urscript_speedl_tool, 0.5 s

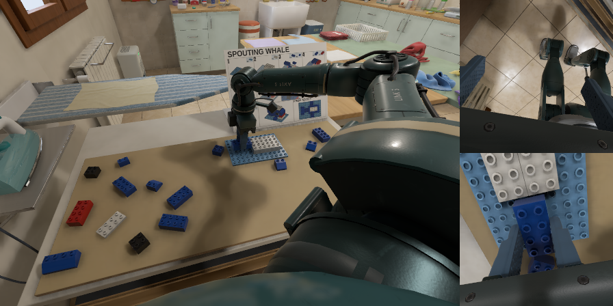R 39 437 531, -1 100 0, 23 1 -97, 30. L -391 187 -91, 0 100 0, 71 0 71, 110. Base. Head -45 43. Camera 1312, 0 68 74, 100 0 0

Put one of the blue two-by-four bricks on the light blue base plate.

speedl(in_tool([0.004, 0.000, 0.025, 0.00, 0.00, 0.00]), a=5) # right
rq_move(210) # right
speedl(in_tool([0.000, 0.000, 0.000, 0.00, 0.00, 0.00]), a=5) # left
rq_move(0) # left
set_base([0.000, 0.000, 0.000])
set_head([0.00, 0.00])
